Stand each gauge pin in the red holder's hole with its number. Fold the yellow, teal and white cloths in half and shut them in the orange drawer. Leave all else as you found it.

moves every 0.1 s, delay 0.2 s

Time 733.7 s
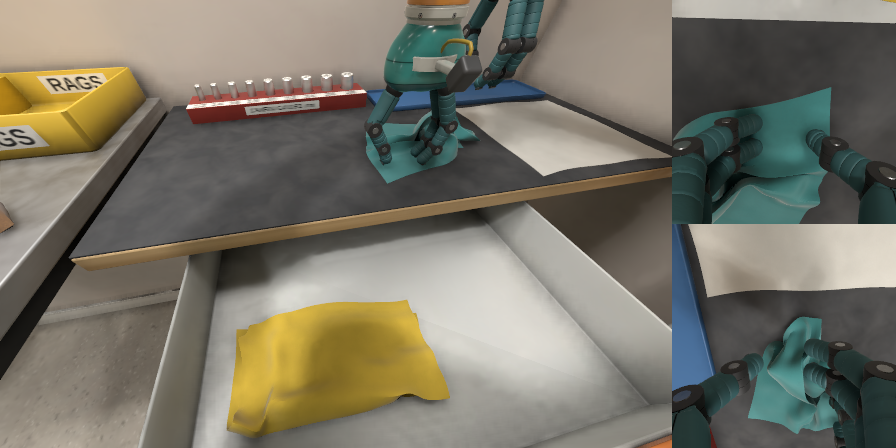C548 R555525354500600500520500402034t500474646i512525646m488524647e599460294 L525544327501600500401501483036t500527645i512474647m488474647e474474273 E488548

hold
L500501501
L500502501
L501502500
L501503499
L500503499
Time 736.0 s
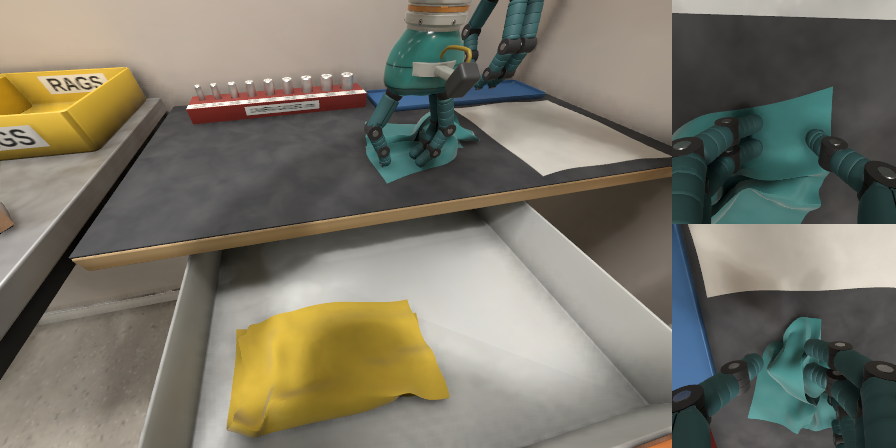C548 R555525355500600500520500402034t500474646i512525646m488524647e599460294 L525545327499600500401500483035t500527646i512474646m488474646e476474272 E488548

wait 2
Lt500495500i500504500m500504500
hold
Li500504500
Lt500494499i500504500m500505500
Li500504500
Lt500494499i500504500m500505500
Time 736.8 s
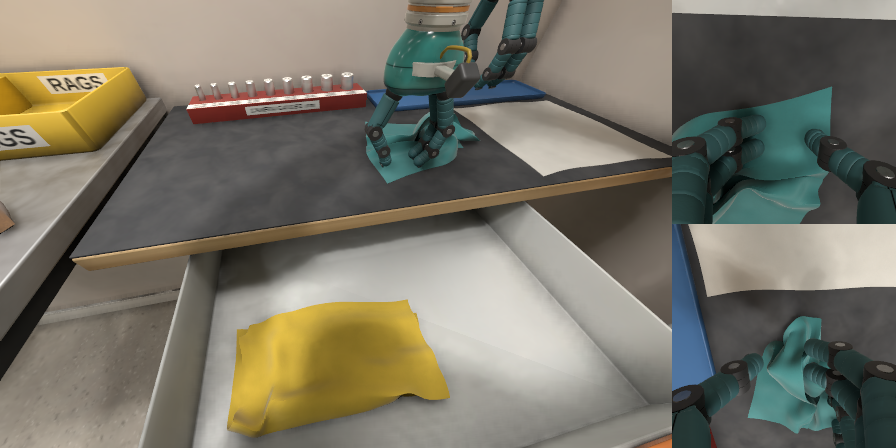C548 R555525354500600500520500402034t500474646i512525646m488524647e600460294 L524545327499600500401499483032t500526646i512477646m488476646e476474272 E488548

Lt500495500i500504500m500505500
Li500504500
L498504499t500496500i500505500m500505500
Lt500496500i500505500
Lt500495500i500505500m500502500
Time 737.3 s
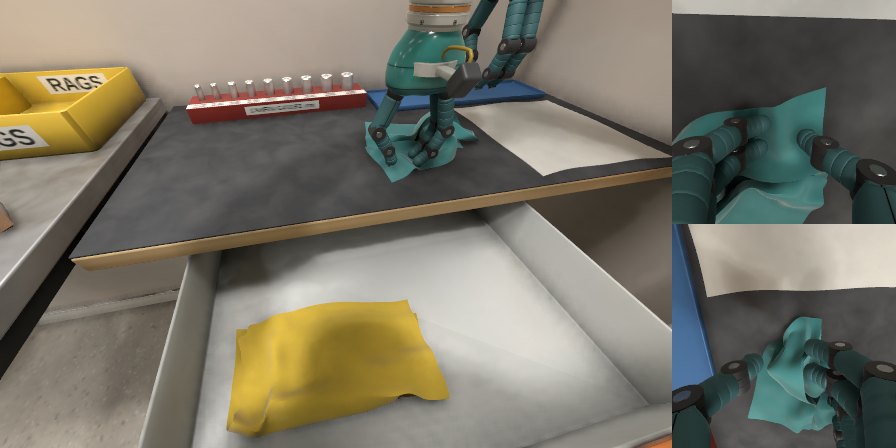C548 R555525354500600500520500402034t500474646i512525646m488524647e599460294 L525545327500600500401500483022t500519645i512481646m488479646e476474272 E488548

Lt500496500i500501500m500500499
L497504499t500496500
L497503499t500495500
Lm500499500
Lt500495500i500501500
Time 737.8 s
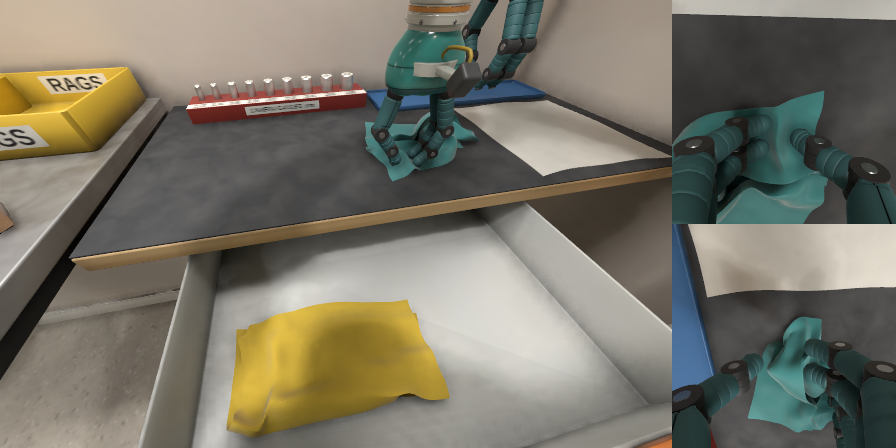C548 R555525354500600500520500402034t500474646i512525646m488524647e599460294 L525545327501600500401501483015t500513645i512481647m488480646e476474272 E488548

Lt500495500m500499501
Lt500495500
L499504499t500495500
Lt500494500
hold
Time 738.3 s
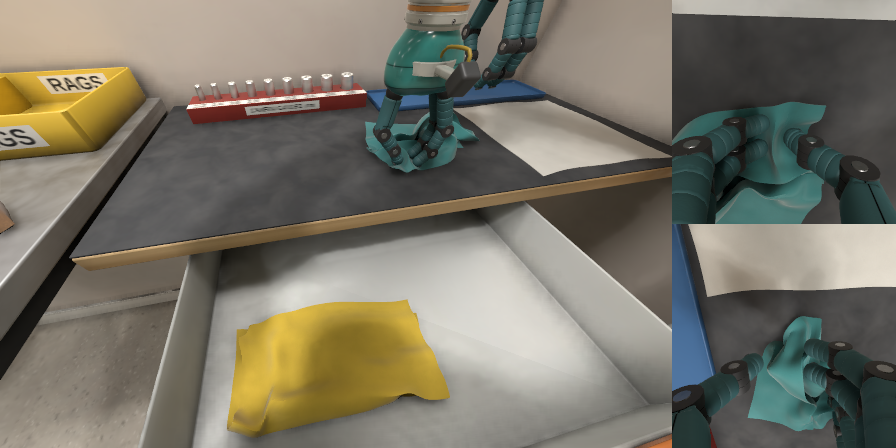C548 R555524354500600500520500402034t500474646i512525646m488524647e600460294 L525545327500600500401500483011t500508646i512480647m488479647e476474272 E488548

L500504500t500487493i500512496m500511497
Lt500476484i500522491m500521492
L502503500t500469477i500528487m500528488
Lt500474480i500523489
L499501500t500476482i500522490m500520491
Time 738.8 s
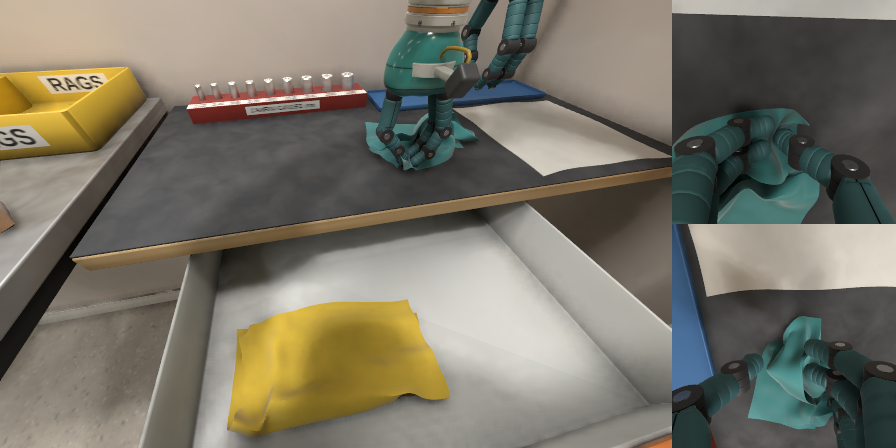C548 R555525354500600500520500402034t500474646i512525646m488524647e600460294 L525545327500600500401500483000t500499643i512486645m488483645e476474272 E488548

L499502500
L499503500
hold
L499503499
L499504500
hold
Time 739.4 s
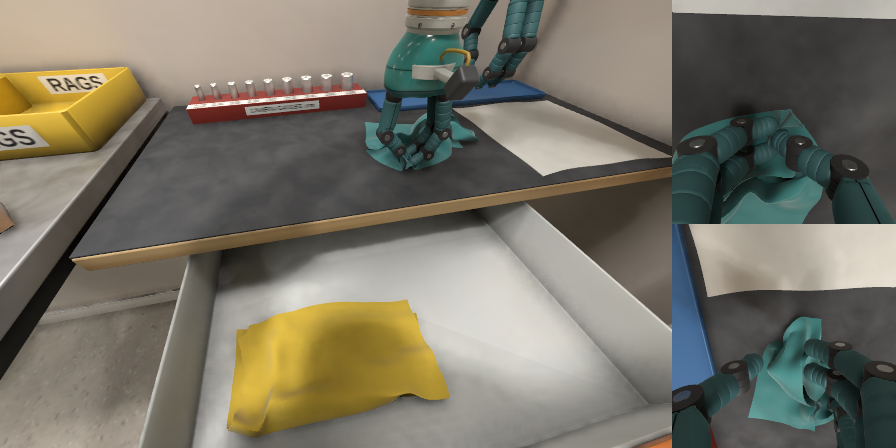C548 R555524354500600500520500402034t500474646i512525646m488524647e600460294 L525545327500600500401500483000t500498642i512487644m488488644e476474272 E488548

hold
hold
L499503500
hold
hold
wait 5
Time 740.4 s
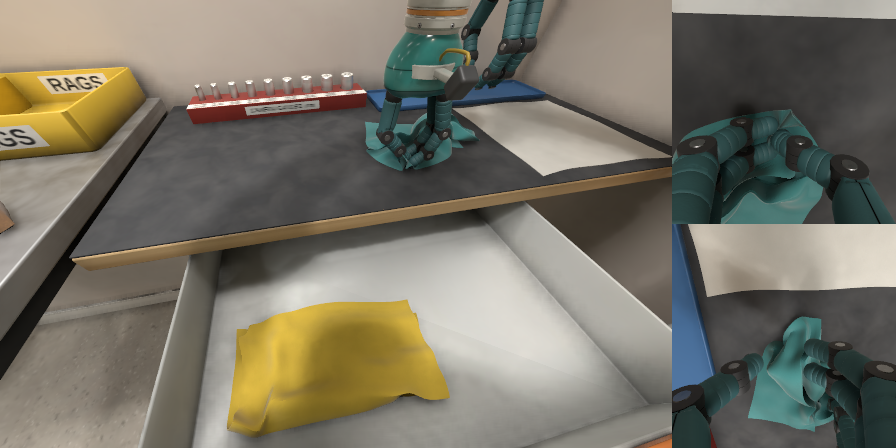C548 R555524354500600500520500402034t500474646i512525646m488524647e599460294 L525545327500600500401500483000t500498642i512487644m488488644e477474272 E488548

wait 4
L498501499
L496499498500501500500
L494495498500502500500
L493492498500502500500
L492493497500503500500
L491496496500503500500
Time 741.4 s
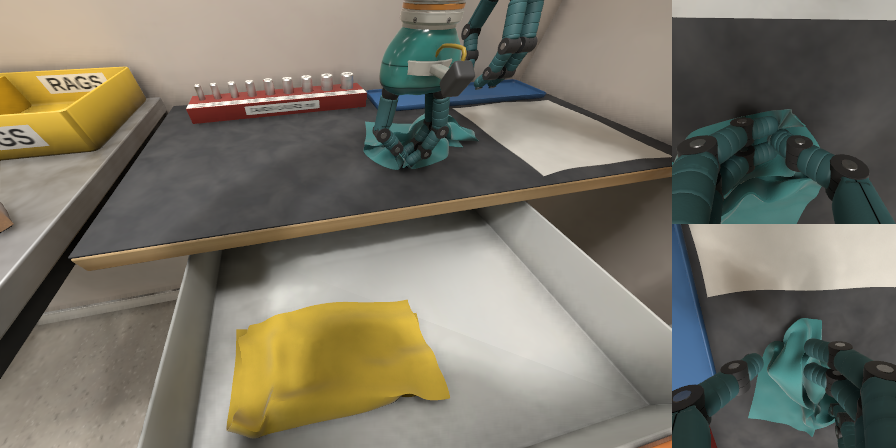C548 R555524354500600500520500402034t500474646i512525646m488524647e600460294 L523544327500600500401500485000t500498642i512487644m488488644e472474274 E488548

L490498497500504500500
L490500497500505500500
R497501500500499500500 L488500496499505500500
R494502500500498500500 L487500495499505500500
R491502501500497500500 L486500496500505500500
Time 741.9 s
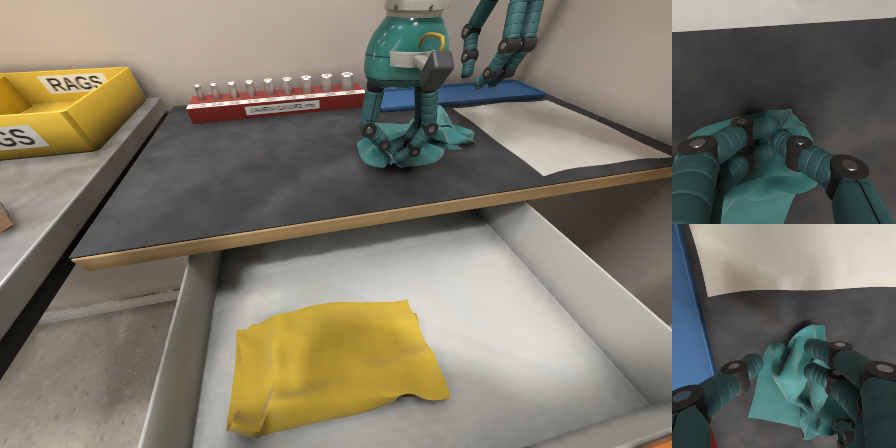C548 R555524354500600500520500402034t500474646i512525646m488524647e600460294 L518542325500600500400500493000t500498642i512487644m488488644e462474276 E488548

R489502501499496500500 L486500496500505500500
R487503501499495500500 L486500496500505500500
R486503501500495500500 L486500495500506500500
R485503501500495500500 L486500495499506500500
R485502501500495500500 L486500496499505500500
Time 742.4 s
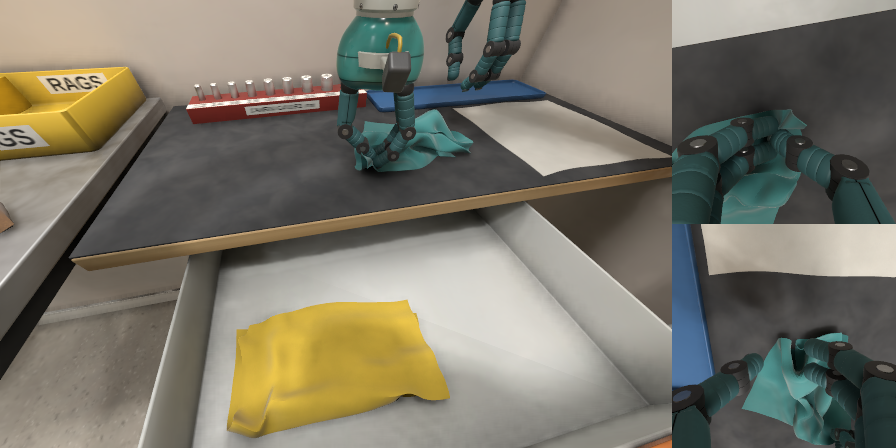C548 R549526355500600499527499404034t500474646i512525646m488524647e596461296 L510542322500600500400500502000t500498642i512487644m488488644e452474278 E488548

R485503501500495500500 L486500496500505500500
R486503501500495500500e490499504 L486500495500505500500
R485504500500495500500e490499503 L486501495500505500500
R486504500500495500500 L486501496500505500500
R485505500500495500500 L486500496500505500500
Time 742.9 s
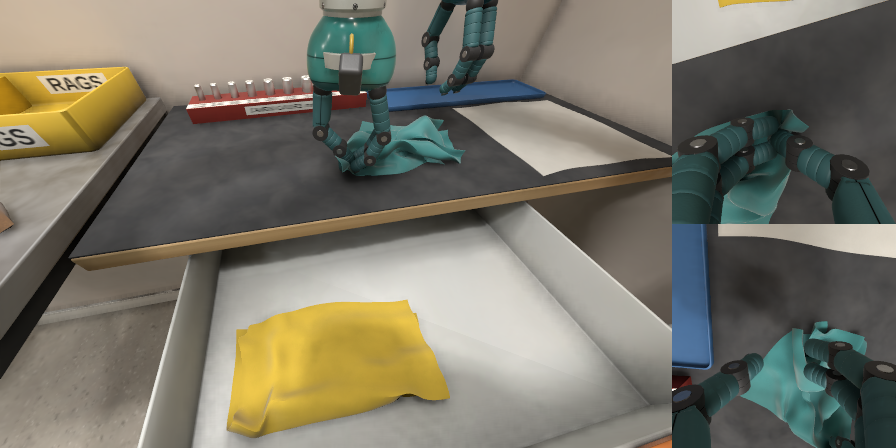C548 R541527355500600499537499407034t500474646i512525646m488524647e590462299 L502542320500600500401500512000t500498642i512487644m488488644e442474278 E488548

R486505499500495500500 L487500495499505500500
R486505499500495500500 L486500496499506500500
R486505500501495500500 L486500496500506500500
R485505500500495500500 L486500495500505500500
R486504499500496500500 L486500495500505500500
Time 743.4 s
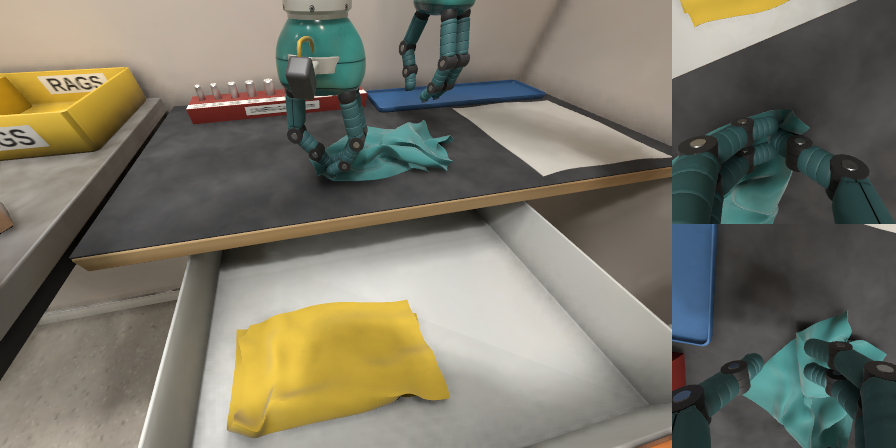C548 R533530355501600500545499411034t500474646i512525646m488524647e584463300 L495542317500600500403500523000t500498642i512488644m488488644e433474277 E488548

R487504499500496501500 L488500496500504500500
R490504500500497501500 L491500497500504500500
R494503500500498500500 L494500498
R496501500 L496500499
R498500500 L498500500500501500500
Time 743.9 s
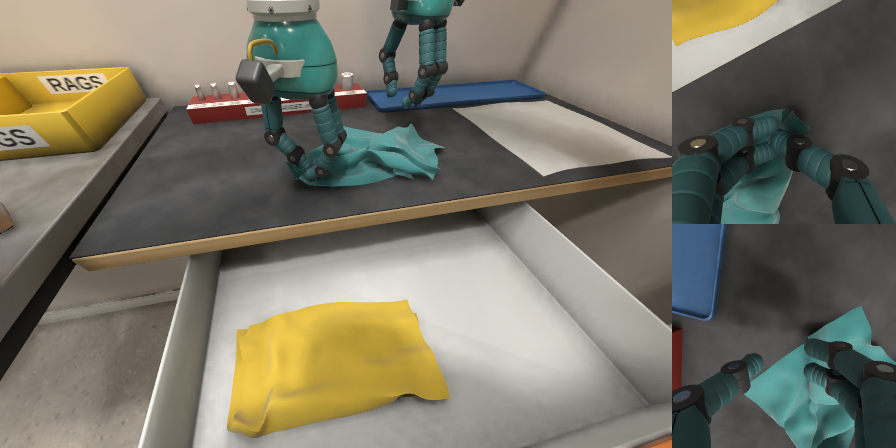C548 R526532355500600500552500414034t500474646i512525646m488524647e579465302 L488542315500600500405500531000t500498642i512488644m488488644e426474276 E488548

hold
L500500500
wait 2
R497502499500499500500
R493503498
R488504496500499500500
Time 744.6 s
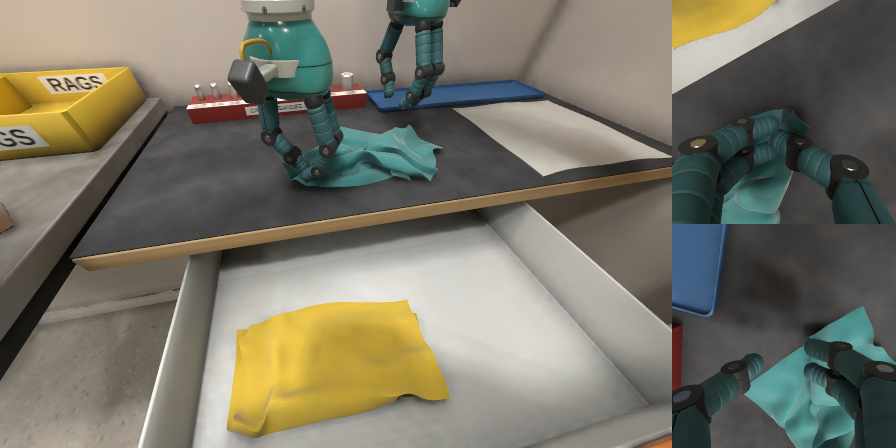C548 R525532355500600500552500415034t500474646i512525646m488524647e578465302 L488542315500600500405500532000t500498642i512488644m488488644e425474275 E488548

R485504495500499500500
R482505494500498500500
R481506494500498500500
R480507494500498500500
R481507494500498500500
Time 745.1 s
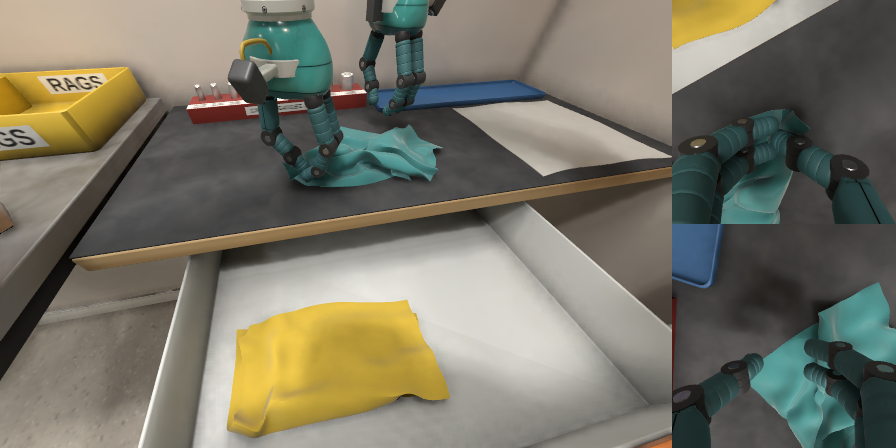C548 R517535352500600500555500416034t500474646i512525646m488524647e574467302 L488542315500600500405500532000t500498642i512488644m488488644e425474276 E488548

R483509494e485502501
R485512495500499500500e486503501
R489513496
R495515497
R498510500500500500500
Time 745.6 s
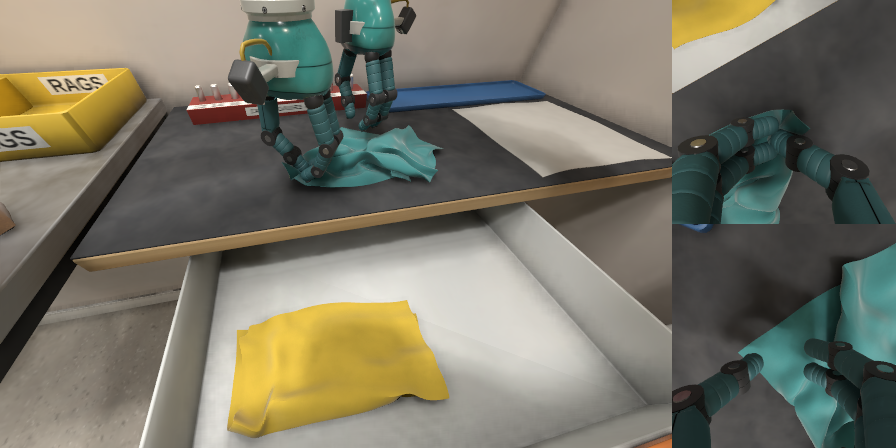C548 R508540349500600500557500418034t500474646i512525646m488524647e566469303 L488542315500600500405500532000t500498642i512488644m488488644e425474275 E488548

R499506500
hold
R500501500
hold
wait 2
R500501500
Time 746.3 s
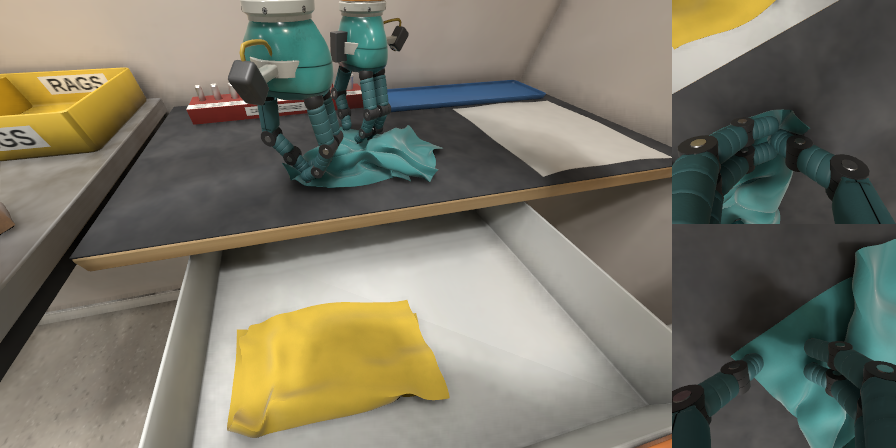C548 R507544349500600499557499418034t500474646i512525646m488524647e564472303 L488542315500600500405500532000t500498642i512488644m488488644e425474275 E488548

R500503500
R500503500
R500503500
R500504500
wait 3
R501503499
